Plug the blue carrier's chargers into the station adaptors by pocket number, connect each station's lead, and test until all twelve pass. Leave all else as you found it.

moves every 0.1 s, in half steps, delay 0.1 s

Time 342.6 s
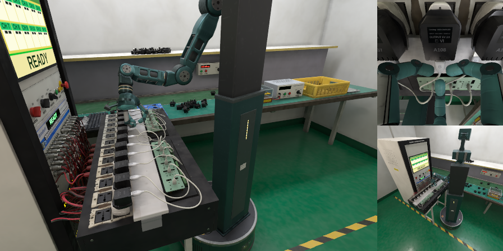C524 R437596465520598506521489597023t500480636i517510637m484510636e490545501

hold
R499502498499500503500t500504500i495497500m504498500
Rt500503498i495497497m505497497
R500500500500500500500t500509494i487493490m512493490
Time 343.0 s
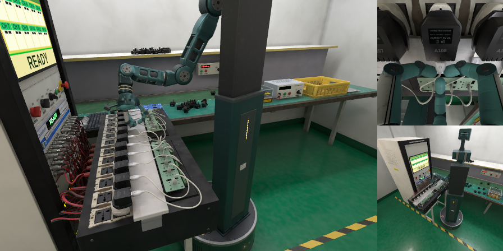C524 R436596465519598506521490597012t500486637i513507637m487507637e491545501

Rt500513491i482490485m517490486
R498496501t500511493i485491488m513493490
R496494500i487492490m507496496
R494492499t500509495i487493491m506497497
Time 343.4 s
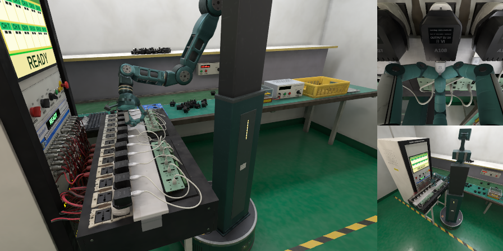C524 R436596465520598506521490597002t500488635i510506635m496503631e490545501

R492492498t500508496i489494493m504497498
R489494498t500507496i491495494m503498499
R485496498t500506497i492495495m501499500
R483496496t500505497i494496496m500500501
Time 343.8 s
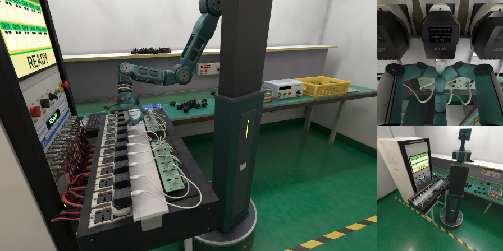C524 R436595465520598506521489597003t500488636i510506636m495503632e489544501

R483496496t500504498i495497497m499501501
R481496496t500504498i495497497m498501501
R481496496t500503498i496498498m498501502
Rt500503498m498501502
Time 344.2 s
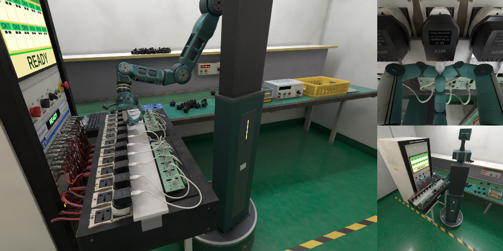C524 R435594465520598507520489597005t500487637i511506638m494503633e488544501

R486498497i497498498m498501502
R494502499
R500502500
R500502500t500502499m497501502
